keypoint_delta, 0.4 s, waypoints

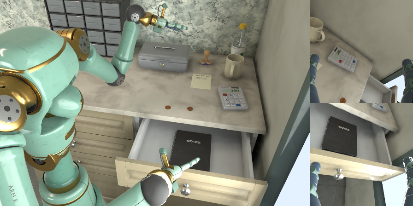R 71 563 474, 43 43 80, 85 -50 -18, 83, tips 0 -50 96, 0 49 97. L 97 358 919, 95 31 2, 16 -42 -89, 83, tips 0 50 96, 0 -49 97. Camera 1562, 0 60 80, 100 0 0

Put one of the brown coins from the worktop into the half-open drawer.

R500490500500501500500501500t500500500i500500500 L499499500
